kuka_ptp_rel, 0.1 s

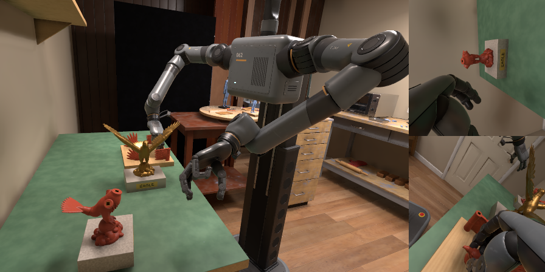R joints 22 94 -64 113 130 -31 -88, 353 -346 67, 1 1 -100, 24 97 1, 12, tips 17 31 123, 25 59 124, 6 61 124, -13 41 58. L joints 62 76 -110 122 -13 -66 63, 531 270 179, 44 64 -64, -82 57 0, 58, tips 17 -10 123, 27 -84 125, 6 -84 125, -13 -40 67. Torso joints 801. Base. Camera 847 660 476, -59 -76 -29, -80 59 7

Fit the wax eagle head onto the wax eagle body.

R: PTP_REL {A1 0.25, A2 2.54, A3 1.04, A4 2.05, A5 1.18, A6 -0.62, A7 0.55}
R: GRIP(0.3)
R: SET_thumb({thumb_x -0.2, thumb_y -1.0, thumb_z 0.5})
R: SET_ring({ring_x -0.1, ring_y 0.9, ring_z -0.8})
L: PTP_REL {A1 0.00, A2 -0.03, A3 0.01, A4 -0.09, A5 0.03, A6 0.08, A7 0.01}
L: GRIP(58.0)
